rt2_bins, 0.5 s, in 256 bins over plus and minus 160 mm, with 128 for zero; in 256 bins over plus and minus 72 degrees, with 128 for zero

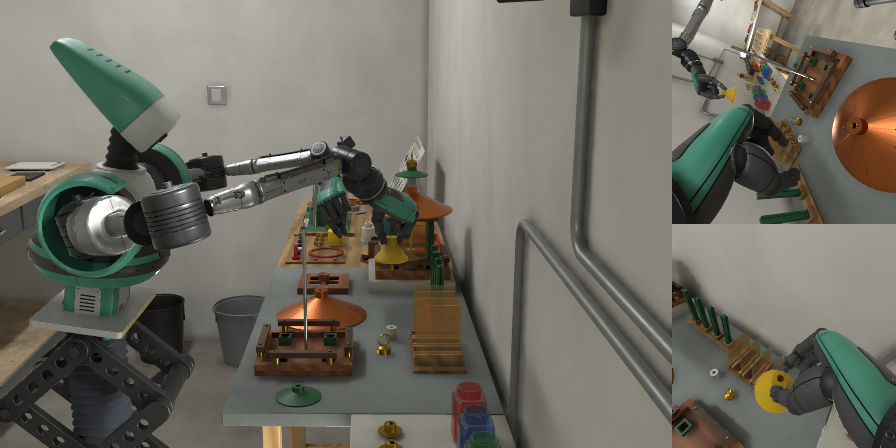R 612 -117 294, -10 41 -91, 96 27 1, 7, tips 15 32 124, 15 63 125, 7 45 63, -10 43 56, -22 42 51. L 497 293 205, 42 -20 -88, 21 97 -12, 19, tips 15 -23 125, 15 -70 126, 6 -43 74, -10 -40 66, -21 -39 60. Base. Camera 573 -1692 700, -4 97 -23, 100 4 -1

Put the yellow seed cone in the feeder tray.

0 57 169 167 128 128 137 255 128 128 128 128 128 128 128 128 128 128 128 128 128 128 128 128 128 128 128 128 128 206 128 128 128 128 128 128 128 128 128 128 128 128 128 128 128 128 128 128
